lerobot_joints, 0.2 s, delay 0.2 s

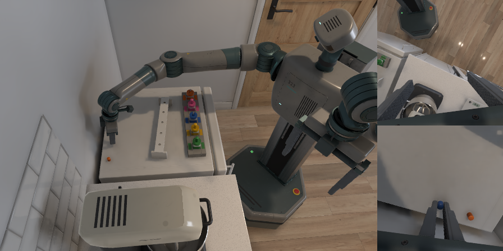R joints 83 41 -80 53 -102 84 -144, 787 -480 884, 13 -6 -99, 42 91 0, 14. L joints 146 32 -114 80 -46 108 -135, 539 234 1351, 0 0 -100, 0 100 0, 128. Torso joints 664. Base. Camera 993 278 1940, -41 -45 -79, -77 64 3
{"right_j1.pos": 82.8, "right_j2.pos": 41.2, "right_j3.pos": -79.7, "right_j4.pos": 52.7, "right_j5.pos": -102.4, "right_j6.pos": 84.2, "right_j7.pos": -144.2, "right_grip.pos": 11, "left_j1.pos": 146.2, "left_j2.pos": 31.7, "left_j3.pos": -113.6, "left_j4.pos": 79.6, "left_j5.pos": -46.0, "left_j6.pos": 107.6, "left_j7.pos": -135.2, "left_grip.pos": 100, "t1.pos": 664.4, "forward.pos": 0.0, "left.pos": 0.0, "turn_left.pos": 0.0}

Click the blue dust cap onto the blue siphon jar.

{"right_j1.pos": 83.6, "right_j2.pos": 52.8, "right_j3.pos": -78.9, "right_j4.pos": 81.3, "right_j5.pos": -101.4, "right_j6.pos": 90.4, "right_j7.pos": -125.4, "right_grip.pos": 6, "left_j1.pos": 146.2, "left_j2.pos": 31.7, "left_j3.pos": -113.6, "left_j4.pos": 79.5, "left_j5.pos": -46.1, "left_j6.pos": 107.6, "left_j7.pos": -135.3, "left_grip.pos": 100, "t1.pos": 664.3, "forward.pos": -0.1, "left.pos": 0.1, "turn_left.pos": 0.0}
